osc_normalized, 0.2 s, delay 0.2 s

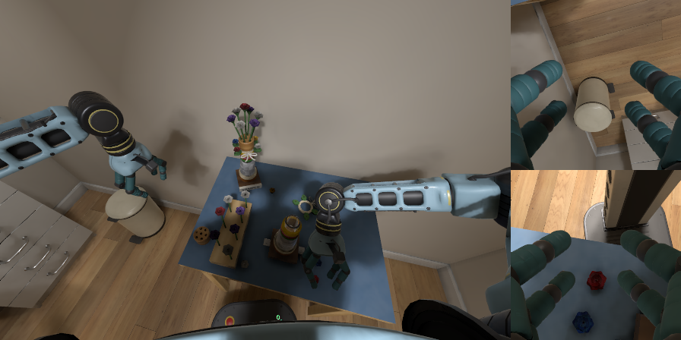R 205 -189 87, -66 8 -74, 12 99 0, 36, tips 19 -26 131, 19 26 131, -19 26 131, -19 -26 131. L 453 268 222, 0 0 -100, -84 54 0, 50, tips 19 33 130, 19 -33 131, -19 -33 131, -19 33 131. Base. Camera 129 -5 649, 63 -5 -78, -7 -100 0

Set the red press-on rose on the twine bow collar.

[-0.002, -0.004, -0.134, 0.000, 0.006, -0.012, 0.35, 0.000, 0.000, 0.000, 0.000, 0.000, 0.000, 0.000, 0.000, 0.000, 0.000, 0.000, 0.000, 0.000, 0.000, 0.000, 0.000, 0.000, 0.000, 0.11, 0.000, 0.000, 0.000, 0.000, 0.000, 0.000, 0.000, 0.000, 0.000, 0.000, 0.000, 0.000, 0.000, 0.000, 0.000]
